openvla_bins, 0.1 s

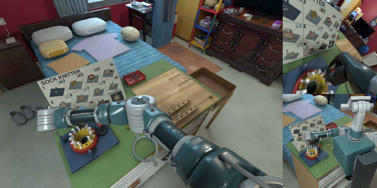R -279 142 691, 1 66 75, 45 -68 58, 11, tips 15 29 124, 15 65 125, 6 44 73, -10 40 66, -22 39 59. Base. Head -20 47. Camera 745, 0 -68 -73

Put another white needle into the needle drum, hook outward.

129 127 127 128 128 128 28 128 128 128 128 128 128 128 128 128 128 128 128 128 128 128 128 128 128 128 128
